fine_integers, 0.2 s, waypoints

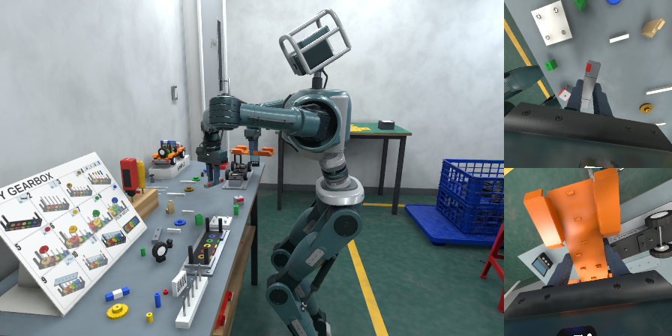R 310 -326 923, 0 0 -100, 20 98 0, 58. L 405 142 915, -1 0 -100, 88 -47 -1, 19. Base. Camera 109 1283 1298, 12 -95 -27, -99 -13 -1
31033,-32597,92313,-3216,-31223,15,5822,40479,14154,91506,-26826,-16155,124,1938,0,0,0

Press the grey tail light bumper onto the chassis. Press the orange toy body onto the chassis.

30884,-32977,91313,-3218,-31205,70,4829,39766,8800,91506,-28524,-13034,-1,37,6,-5,1
